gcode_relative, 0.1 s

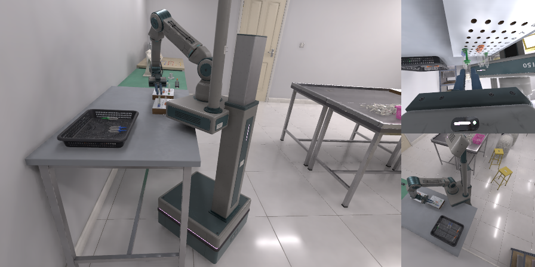R 389 55 107, -71 50 -49, -58 -81 1, 13. Base. Camera -587 969 465, 52 -74 -43, -80 -60 8

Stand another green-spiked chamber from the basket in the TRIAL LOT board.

G91 G1 X-0.2 Y-0.2 Z-7.9 A0.4 B-0.3 C0.5 S8.8
